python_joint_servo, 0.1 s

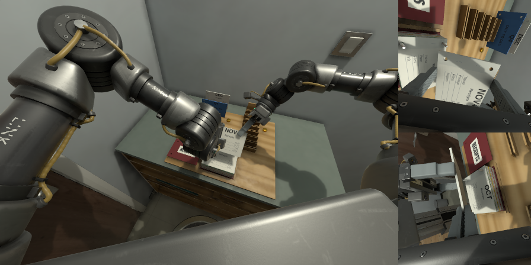R joints 97 58 -104 108 -54 46 102, 425 -240 190, -33 70 -63, 61 -35 -71, 3. L joints 110 -16 -112 116 -56 -40 -84, 432 -151 167, 53 -47 -70, 61 -36 70, 104. Torso joints 801. Base. Camera 125 -14 611, 62 -11 -78, -18 -98 0
right.servo_j([1.692, 1.011, -1.813, 1.881, -0.944, 0.798, 1.788])
right.gripper.move(0.003)
left.servo_j([1.913, -0.281, -1.962, 2.031, -0.981, -0.697, -1.462])
left.gripper.move(0.104)
torso.move(0.801)
base.move(0.000, 0.000, 0.000)

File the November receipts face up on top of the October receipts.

right.servo_j([1.692, 1.011, -1.813, 1.879, -0.945, 0.799, 1.786])
right.gripper.move(0.020)
left.servo_j([1.912, -0.281, -1.962, 2.029, -0.980, -0.697, -1.463])
left.gripper.move(0.094)
